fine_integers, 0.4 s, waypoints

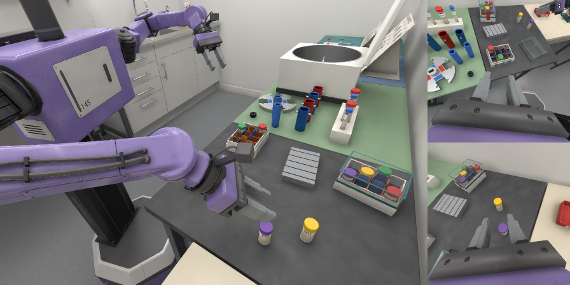R 651 -219 129, 73 19 -66, 25 -97 0, 38. L 432 290 235, 50 -50 -71, -70 -71 0, 36. Camera 643 -482 482, -25 76 -61, 96 26 -6
65082,-21851,12937,-27435,-3513,-12502,3778,43153,28971,23525,24611,-10161,10227,3627

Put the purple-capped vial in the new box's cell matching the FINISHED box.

66280,-21872,7012,-27608,-3003,-12625,3778,43111,28881,23521,24601,-10167,10223,3627
